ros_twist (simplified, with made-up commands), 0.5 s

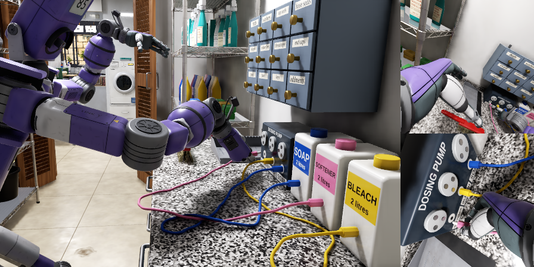R 736 -105 54, 71 55 -44, 14 -72 -68, 2, tips 17 36 124, 15 62 125, 6 45 63, -11 43 56. L 499 276 388, 27 -82 -51, -95 -30 -2, 96, tips 15 12 123, 21 -106 124, 4 -106 125, -13 -107 122. Base. Camera 237 -1006 338, 33 92 -21, 94 -33 2

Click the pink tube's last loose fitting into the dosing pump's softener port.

right_twist: {linear: {x: 0.025, y: -0.004, z: 0.000}, angular: {x: 0.00, y: 0.00, z: 0.02}}
right_gripper: {position: 0.000}
right_thumb: {thumb_x: 0.000, thumb_y: 0.000, thumb_z: 0.000}
right_index: {index_x: 0.000, index_y: 0.000, index_z: 0.000}
right_middle: {middle_x: 0.000, middle_y: 0.000, middle_z: 0.000}
right_ring: {ring_x: 0.000, ring_y: 0.000, ring_z: 0.000}
left_twist: {linear: {x: 0.000, y: 0.000, z: 0.000}, angular: {x: 0.00, y: 0.00, z: 0.00}}
left_gripper: {position: 0.096}
left_thumb: {thumb_x: 0.000, thumb_y: 0.000, thumb_z: 0.000}
left_index: {index_x: 0.000, index_y: 0.000, index_z: 0.000}
left_middle: {middle_x: 0.000, middle_y: 0.000, middle_z: 0.000}
left_ring: {ring_x: 0.000, ring_y: 0.000, ring_z: 0.000}
cmd_vel: {linear: {x: 0.000, y: 0.000}, angular: {z: 0.000}}
